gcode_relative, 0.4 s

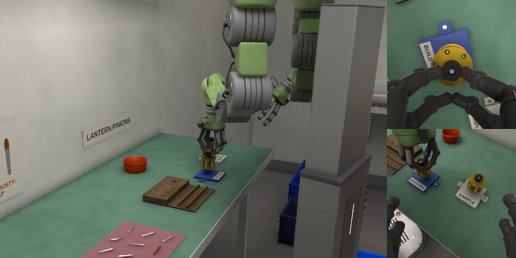R 321 -318 1017, 51 53 -68, 76 -64 8, 126, tips 18 -74 147, 18 74 147, -18 74 147, -18 -74 147. L 391 -110 896, 0 0 -100, 100 -3 0, 19, tips 18 18 146, 18 -17 146, -18 -6 142, -18 7 142. Base. Camera -466 1146 1407, 58 -77 -27, -79 -61 2

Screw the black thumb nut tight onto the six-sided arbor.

T2 G91 G1 X-12.3 Y7.2 Z0.1 A0.0 B0.3 C-49.3 S4.1
T2 M100 (thumb) 0.0 2.7 0.3
T2 M100 (index) 0.0 -3.5 0.9
